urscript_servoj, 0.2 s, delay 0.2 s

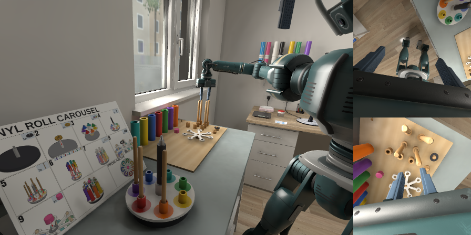R joints 85 118 -82 85 -89 95 -113, 158 -694 212, 0 -1 -100, -98 17 0, 34. L joints 153 21 -121 80 -34 100 -132, 401 114 503, 0 0 -100, 0 -100 0, 110. Torso joints 428. Base. Camera 699 343 426, -31 -91 -29, -95 32 4
servoj([1.4913, 2.0682, -1.4239, 1.4802, -1.5483, 1.6503, -1.9797]) # right
rq_move(177) # right
servoj([2.6645, 0.3616, -2.1126, 1.3928, -0.5997, 1.7502, -2.3103]) # left
rq_move(0) # left
set_torso([0.428])
set_base([0.000, 0.000, 0.0000])

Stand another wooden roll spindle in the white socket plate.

servoj([1.5032, 2.0954, -1.4462, 1.4339, -1.5466, 1.6387, -2.0020]) # right
servoj([2.6640, 0.3639, -2.1136, 1.4008, -0.6012, 1.7443, -2.3079]) # left
set_torso([0.430])
